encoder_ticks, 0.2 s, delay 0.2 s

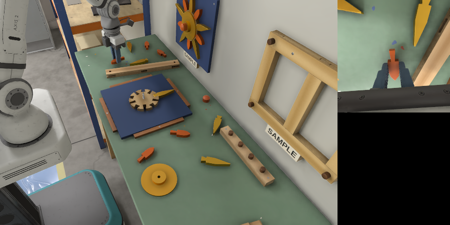R joints -27 25 115 0 40 18, 480 214 33, 0 0 -100, 16 -99 0, 21. Torso joints 449. Camera 192 -730 639, 36 61 -70, 86 -51 0
1738,2330,3358,2045,2506,2253,21,449

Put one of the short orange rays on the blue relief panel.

1798,2250,3415,2046,2527,2221,0,449
